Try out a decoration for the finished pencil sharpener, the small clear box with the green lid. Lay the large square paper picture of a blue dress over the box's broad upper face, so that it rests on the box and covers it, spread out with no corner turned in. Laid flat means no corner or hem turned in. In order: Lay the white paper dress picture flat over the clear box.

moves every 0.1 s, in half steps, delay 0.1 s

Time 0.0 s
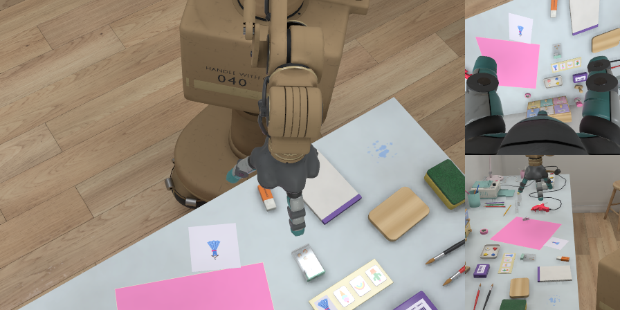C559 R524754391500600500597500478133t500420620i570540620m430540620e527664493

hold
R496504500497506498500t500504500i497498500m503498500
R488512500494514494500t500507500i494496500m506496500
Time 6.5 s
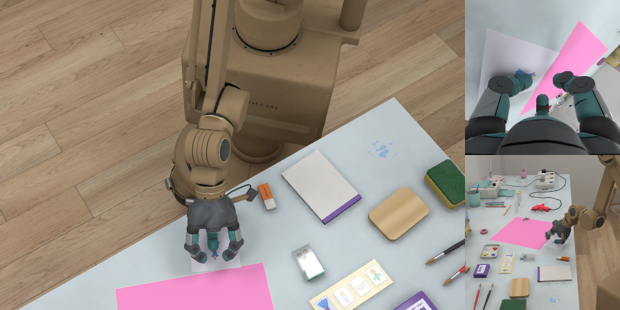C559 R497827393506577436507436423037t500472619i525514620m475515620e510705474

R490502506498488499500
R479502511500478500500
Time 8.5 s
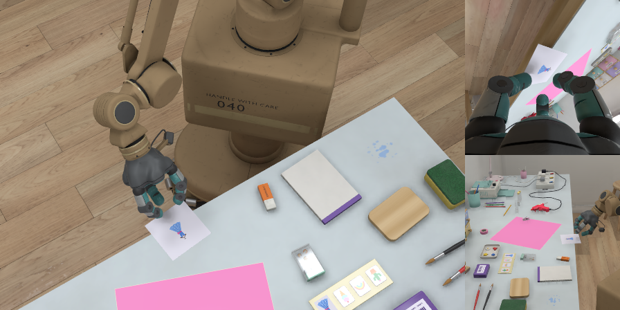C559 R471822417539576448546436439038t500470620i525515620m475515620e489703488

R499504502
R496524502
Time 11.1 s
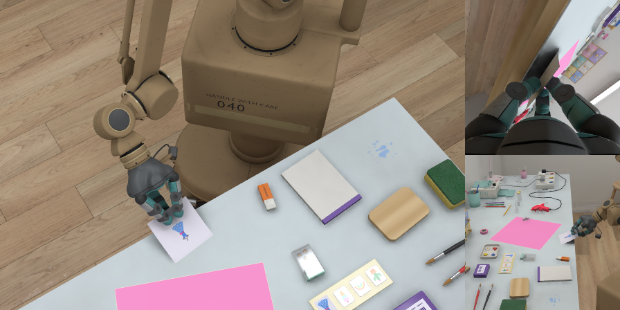C559 R474825413550558435535418454008t500486620i513507622m488507622e481713482

hold
Rm497502502
hold
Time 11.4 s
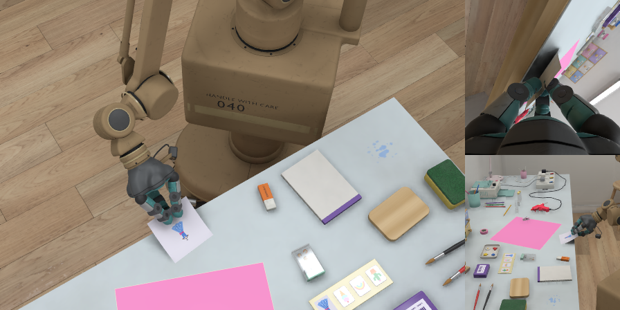C559 R474825413550558435535418454006t500487620i512507621m488507621e481713482

hold
hold
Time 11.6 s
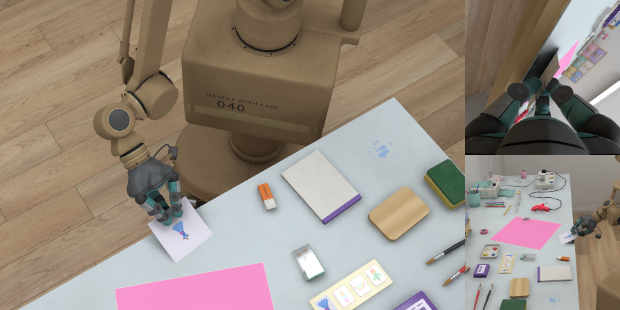C559 R474825413550558435535418454008t500487620i512507621m486508622e481713482

Rt500503499m502499499
Rt500503498i499499499m503498498
Rt500503498
Rt500502499
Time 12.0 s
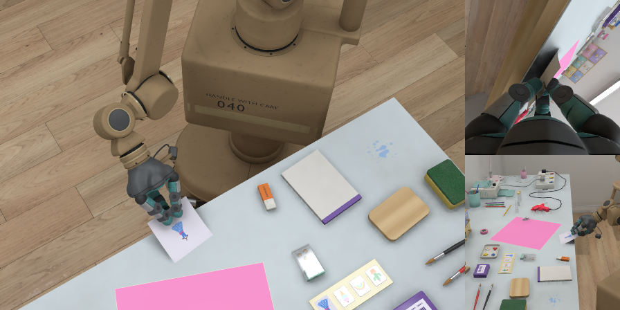C559 R474825413550558435535418454005t500489619i511507621m488507621e481713482

Rt500503500m501500500
Ri499499500
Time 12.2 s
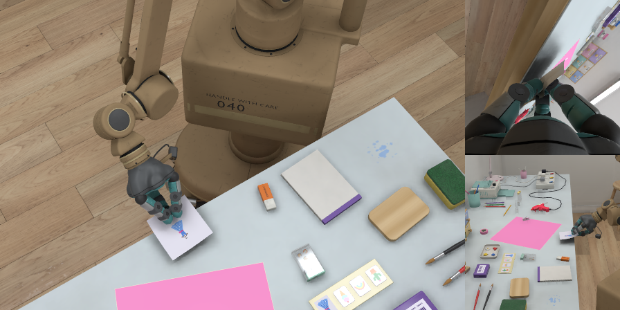C559 R474825413550558435535418454003t500489619i511506621m490506620e481713482

hold
hold
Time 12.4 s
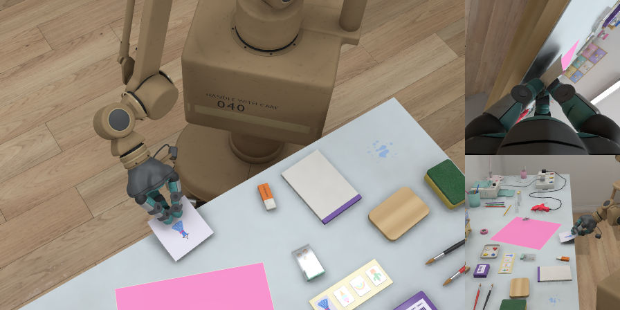C559 R474825413550558435535418454004t500490619i512507621m489507621e481713482

hold
hold
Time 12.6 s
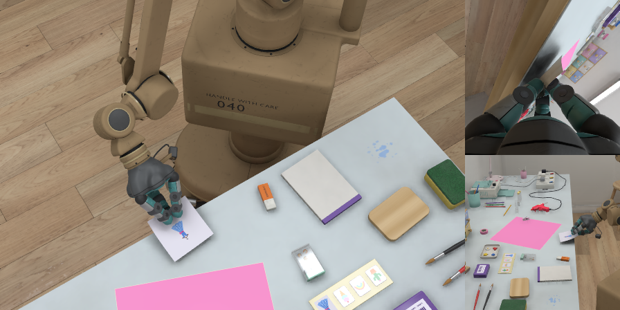C559 R474825413550558435535418454004t500490619i512507621m488507621e481713482

hold
R507484500
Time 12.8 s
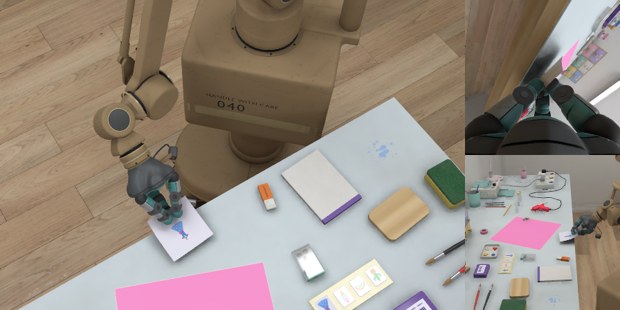C559 R474825413550558435535418454004t500490619i511507621m488507621e481713482

R521468496
R549456487
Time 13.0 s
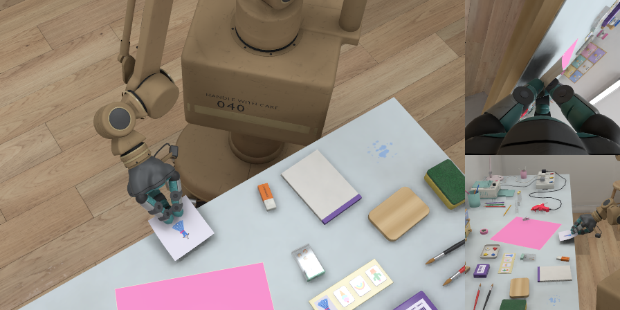C559 R475823412550558435535418454004t500490619i511507621m488507621e482712483

R575452479502500501500
R590458474
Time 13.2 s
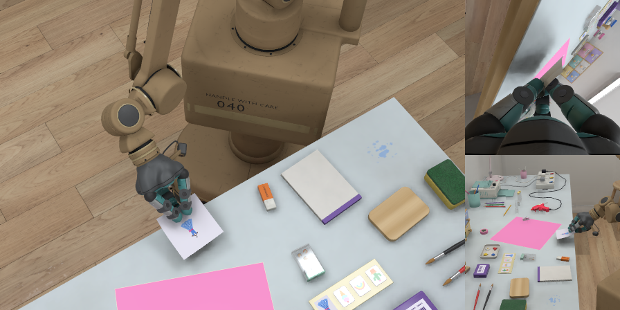C559 R481818411549558435535419454004t500490619i511507621m488507621e486708484

R595466473
R598476472
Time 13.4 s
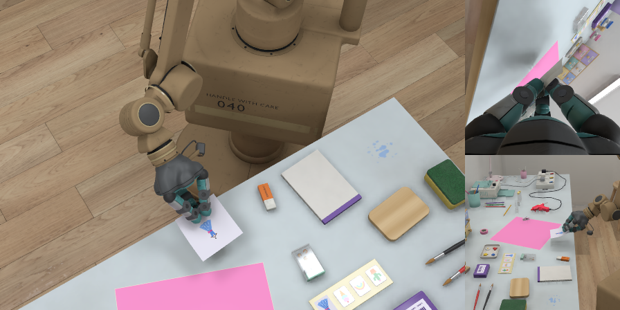C559 R491814408549559436535419453004t500490619i511507621m488507621e494703485

R600484473500500500500
R601490474
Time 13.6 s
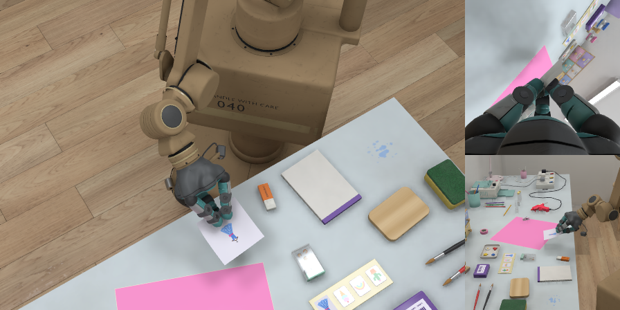C559 R502811405549559436536419453004t500490619i511507621m489507621e500700485

R600494473500500500500
R601498471
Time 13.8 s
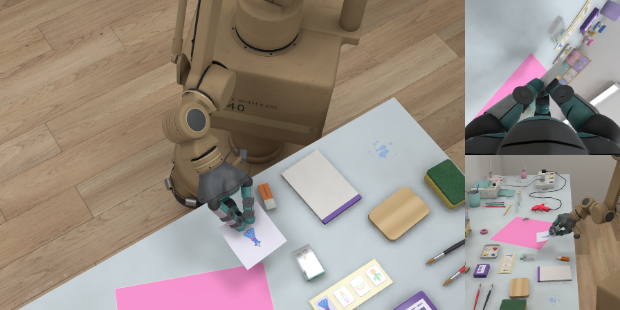C559 R513811402549559436536419453004t500490619i511507621m489507621e506699484

R600502473500500500500
R589506476
